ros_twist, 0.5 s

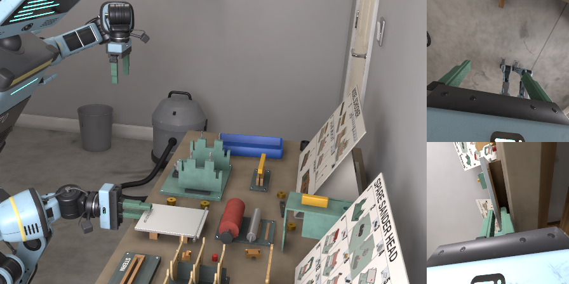R 636 -283 25, 100 -1 1, 1 0 -100, 14. L 386 281 211, 0 0 -100, 0 -100 0, 110. Base. Camera 982 -1524 752, -13 92 -38, 99 16 4

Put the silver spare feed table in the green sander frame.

right_twist: {linear: {x: 0.025, y: 0.000, z: 0.000}, angular: {x: 0.00, y: 0.00, z: 0.00}}
right_gripper: {position: 0.014}
left_twist: {linear: {x: 0.000, y: 0.000, z: 0.000}, angular: {x: 0.00, y: 0.00, z: 0.00}}
left_gripper: {position: 0.110}
cmd_vel: {linear: {x: 0.000, y: 0.000}, angular: {z: 0.000}}
